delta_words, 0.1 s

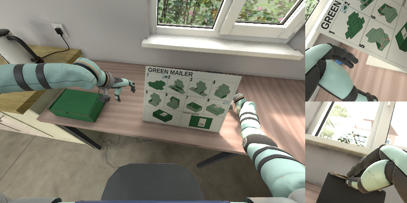R 414 505 509, -56 42 71, 10 -82 56, 0, tips 13 35 104, 17 44 105, 3 52 105. L -119 390 326, 2 100 3, -70 3 -71, 67, tips 13 1 104, 17 -78 105, 3 -79 105. Base. Head 0 48. Camera 1403, 0 80 60, 100 0 0

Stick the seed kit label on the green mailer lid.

R up 7 away 3 tipaway 0 close 1t501508497i499492497m500496499 L right 0 tipaway 0 close 1t500500500m500501500 B500500500
